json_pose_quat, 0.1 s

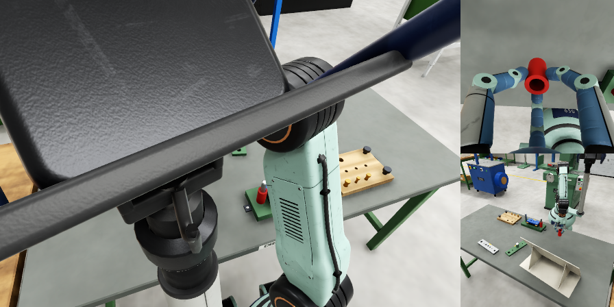R 386 172 136, 1 1 -100, -46 -89 -2, 28, tips 0 -23 147, 18 11 146, -19 11 146. Base. Camera -119 211 759, 64 -25 -73, -33 -94 3
{"arm": {"position": [0.386, 0.172, 0.136], "rotation": [0.007, -0.972, 0.234, -0.004], "gripper": 0.028, "thumb": [0.000, -0.023, 0.147], "index": [0.018, 0.011, 0.146], "middle": [-0.019, 0.011, 0.146]}, "base": [0.000, 0.000, 0.000]}

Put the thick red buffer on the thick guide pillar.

{"arm": {"position": [0.374, 0.115, 0.149], "rotation": [0.003, -0.963, 0.268, -0.004], "gripper": 0.014, "thumb": [0.000, -0.017, 0.144], "index": [0.010, 0.007, 0.143], "middle": [-0.012, 0.007, 0.143]}}
